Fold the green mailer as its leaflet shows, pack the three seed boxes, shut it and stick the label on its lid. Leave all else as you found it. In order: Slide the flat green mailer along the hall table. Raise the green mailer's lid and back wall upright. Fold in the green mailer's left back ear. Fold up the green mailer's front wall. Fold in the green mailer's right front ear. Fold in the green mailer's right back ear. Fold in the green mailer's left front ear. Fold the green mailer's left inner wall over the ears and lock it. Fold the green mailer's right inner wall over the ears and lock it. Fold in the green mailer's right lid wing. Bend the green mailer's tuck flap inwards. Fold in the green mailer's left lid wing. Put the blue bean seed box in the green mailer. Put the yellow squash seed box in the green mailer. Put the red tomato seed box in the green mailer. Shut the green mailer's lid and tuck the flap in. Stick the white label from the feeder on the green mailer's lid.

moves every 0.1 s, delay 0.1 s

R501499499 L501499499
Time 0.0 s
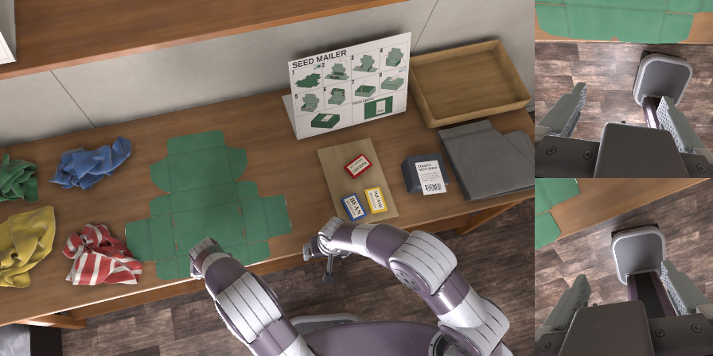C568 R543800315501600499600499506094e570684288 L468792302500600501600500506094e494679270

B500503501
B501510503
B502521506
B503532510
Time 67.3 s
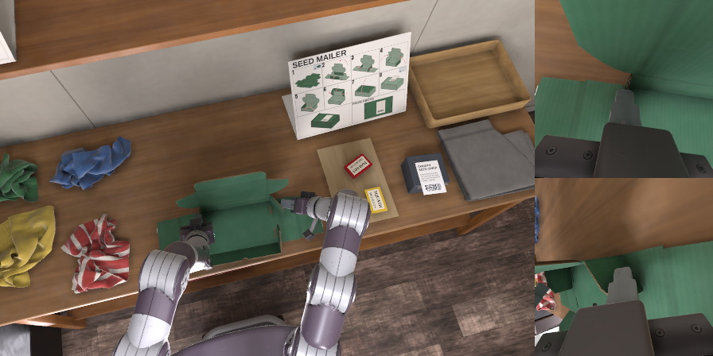C568 R514834363434567533574566514000e547730323 L448824351489571569599500515000e449718289

R475500488505503495500
R471500493505502495500
R470500499504501495500
R470499505502500495500
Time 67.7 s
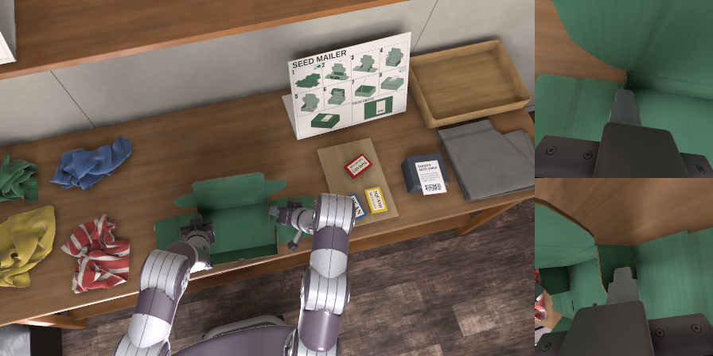C568 R504834358441569542579559515000e538726323 L448824351489571569599501516000e449718289

R473498512501500496500
R478497515
R490498505501500499500
R500497492
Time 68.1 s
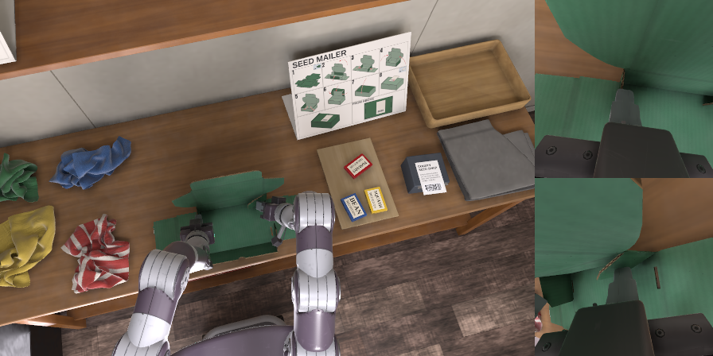C568 R495834363444571543582555516000e527725323 L448825351489571569599500515000e449718289

R503488490500500500500
R502478496
R500473499
R501473499501500498514
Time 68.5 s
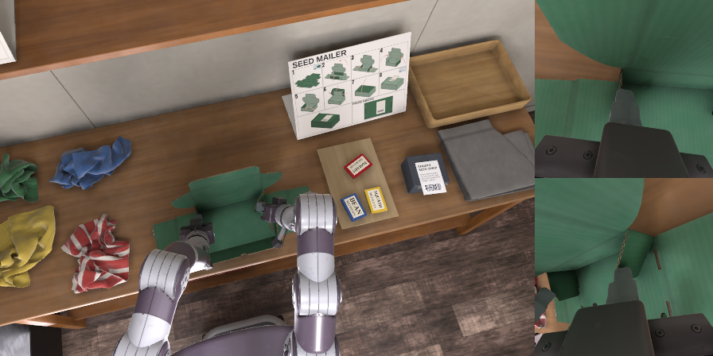C568 R496828360445571543582554516000e527721321 L448825351489571569599500515000e449718289

R510475493504500490500
R520479484508501481530e493467478
R523485478509501476500e488473477 L499502498
R521493476509501475521e483482480
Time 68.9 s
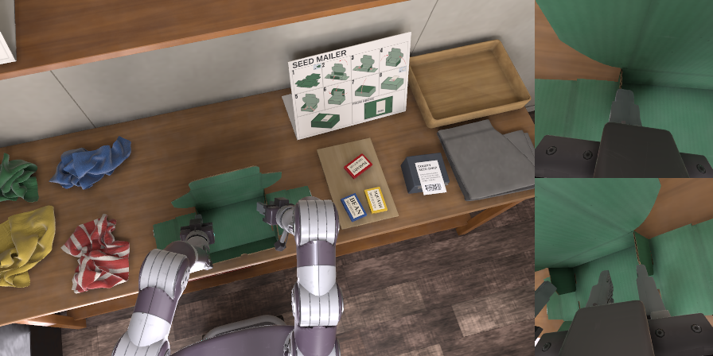C568 R501818356459576550591537519033e526708313 L448825351489571569599500515000e449718289

R518501475509502475500e479493486
R515505477508502477500
R510505485505501485500
R504502494502501493500
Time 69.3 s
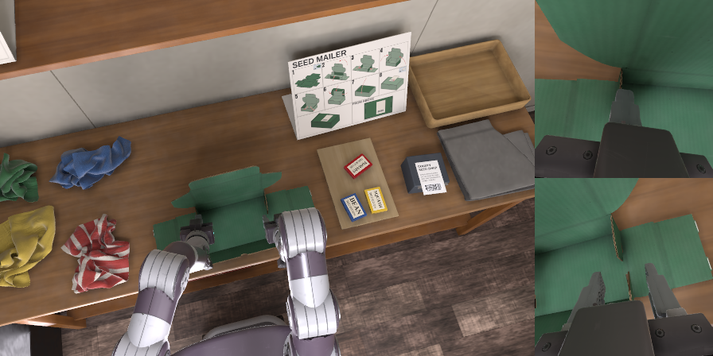C568 R509819347485579559598503520054e519704307 L448825351489571569599500515000e449718289

hold
R500500499
R499501500500499500500
R497511503500498500500
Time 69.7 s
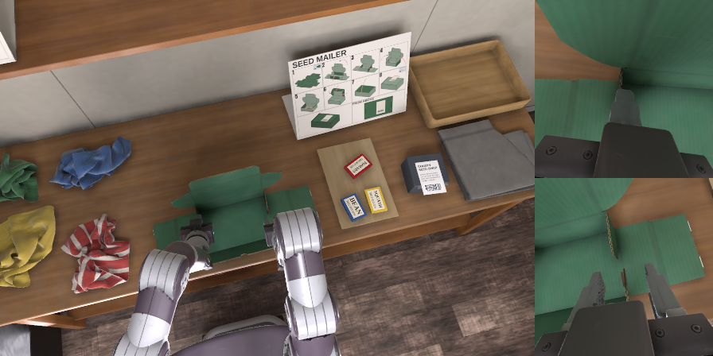C568 R509819346488579560598500519054e517704307 L448825351489571569599500515000e449718289

R495521507500497500500
R494526509500496500500
R495527507500496500500
R497528503
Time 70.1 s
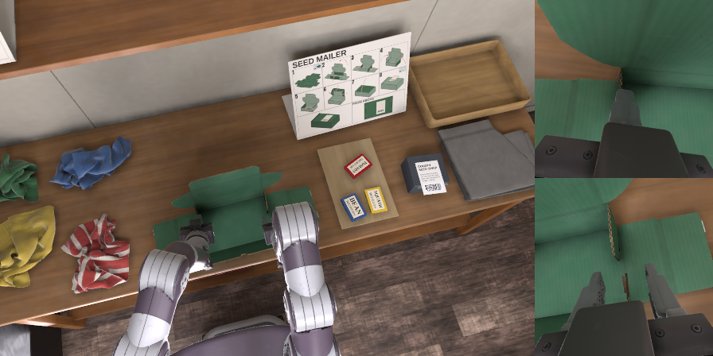C568 R507828350485579559597500524054e516712312 L448825351489572569599500515000e449718289

R499527501
R497518508
R495507517
R494502522
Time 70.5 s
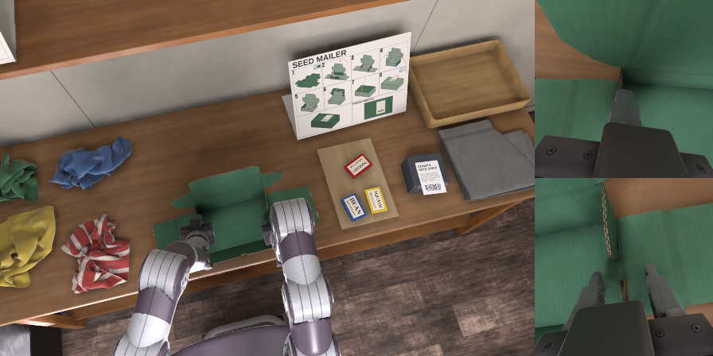C568 R506838353485579559597500525054e515723318 L448825351489572569599500515000e449718289

R494504522
R494507522
R494509519
R496507511
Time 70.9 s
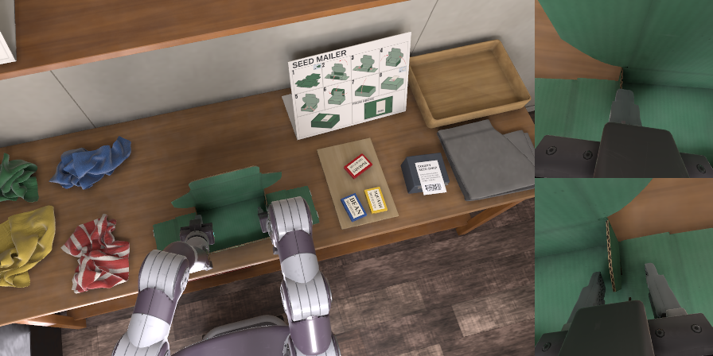C568 R504839363485580558597500525054e514724319 L447825351489572569599500515000e449718289

hold
R500502499
R500502498
hold
R500504498
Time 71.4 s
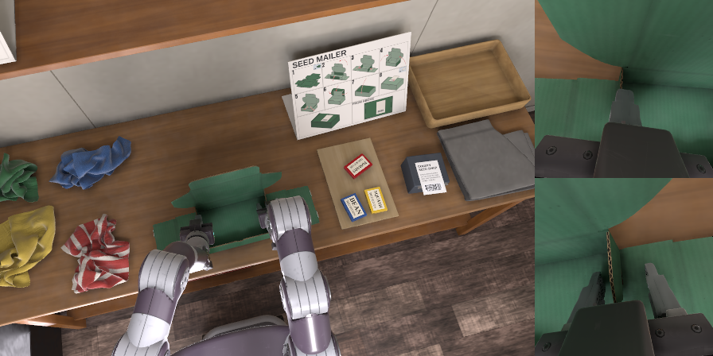C568 R503840365485580558597500525054e514725320 L447825351489572569599500515000e449718289

R500506498
R500506497
R500505496502500500460
R500505496502500500460
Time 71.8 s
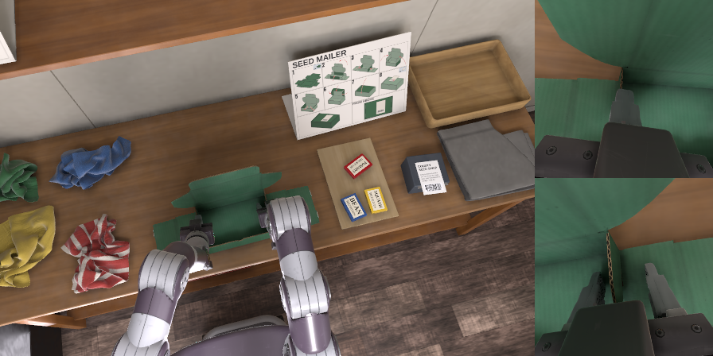C568 R503841365485580558597500525051e514726321 L447825351489572569599500515000e449718289

R500505496502500501464
hold
hold
hold
L500499499500500498500
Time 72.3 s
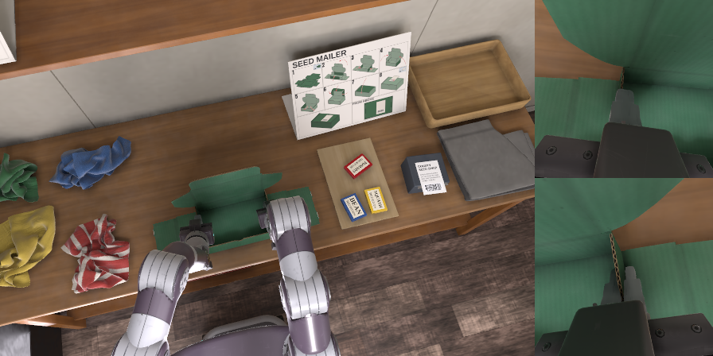C568 R503840365485580558597500526007e514726321 L447825351489572569599500515000e449718289

L499489494501498491500
L497477489503496482500
L495477483503496475500
L494485479502496472500
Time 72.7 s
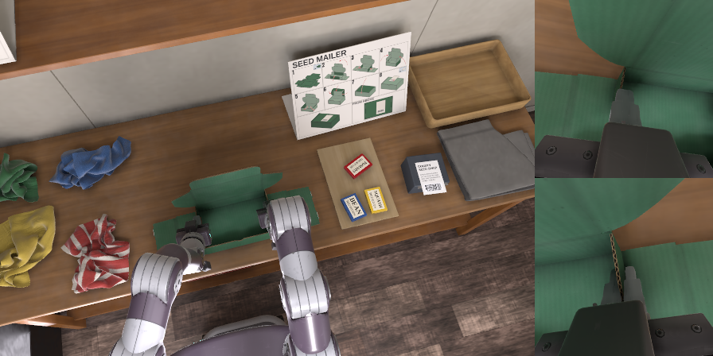C568 R503840365484580558597500526007e514726320 L447820348496571570598487518000e445714286

L495492472497499472500
L496495464492504473500
L496498457487509476500
L496502454483513479500
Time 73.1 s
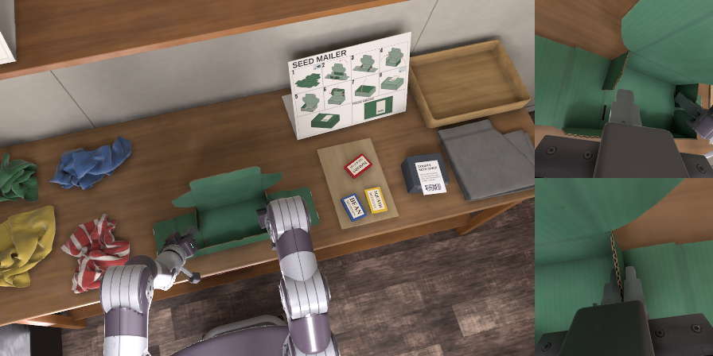C568 R503840365484580558597500526007e514726321 L444816337523569568585452520000e432709281

L498509457479516484500
L499517464478517489500
L500534474482514494500
L500546484487510498500
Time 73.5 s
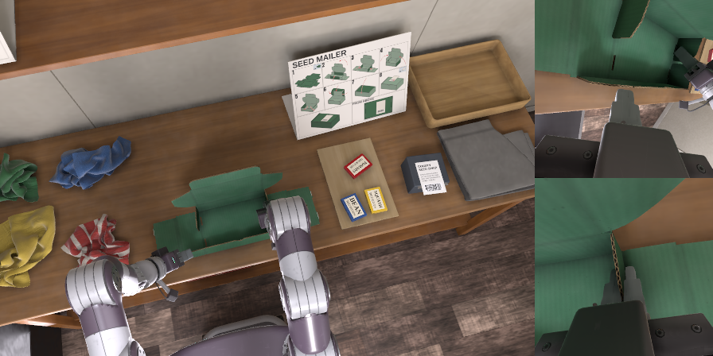C568 R503840365485580558597500525007e514726321 L443820320552576540576438519000e417709283

L501533492493505499500
L501511497
hold
L501499499500500501500
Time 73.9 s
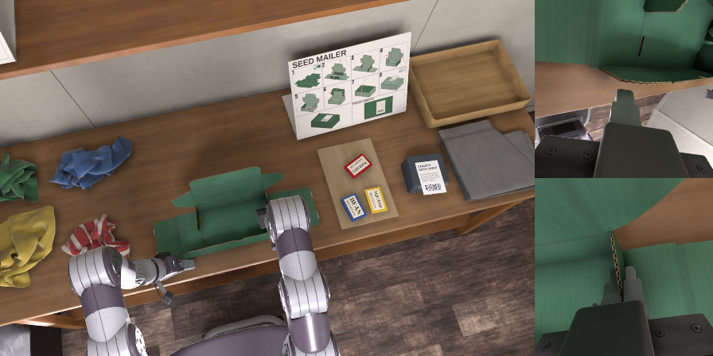C568 R503840365485580559597500525007e514726320 L443833316557578526576438520000e413720291

hold
hold
L499499502500501500500
L497499507500502500500
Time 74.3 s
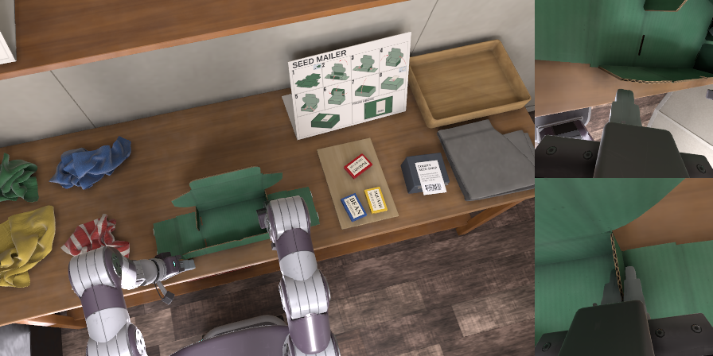C568 R503840365485580559597500525007e514726320 L443833316556578526576439520000e413719291

L494500516
L493501524
L496501529
L501501530
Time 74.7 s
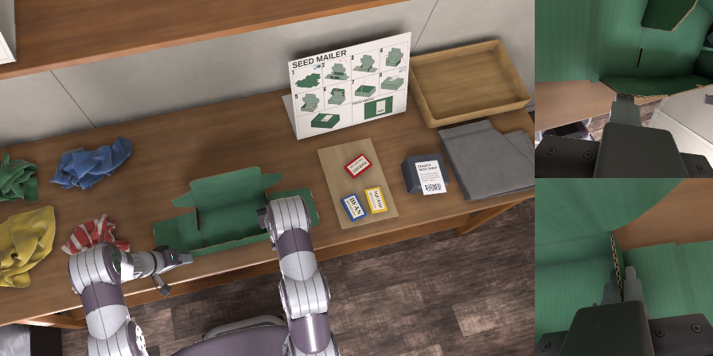C568 R503840365485580559597500525007e514726320 L441833322557578524577439519000e413721293

L509501528
L516500525
L522500520
L526500515
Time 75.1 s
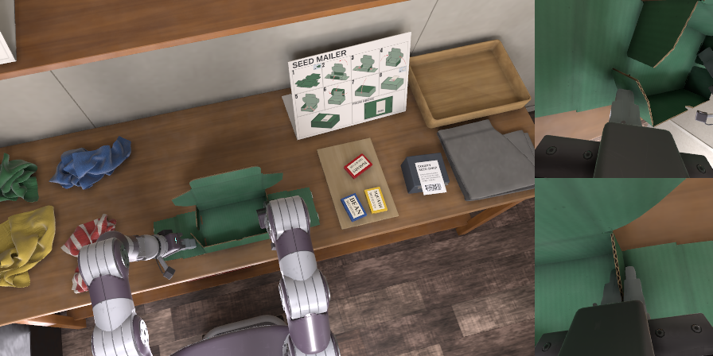C568 R503840365485580559597500524007e514726320 L444834334557579524577439519000e417724297

L529499508
R500505497501499500500 L531499501
L529498492
L525498488500500500500
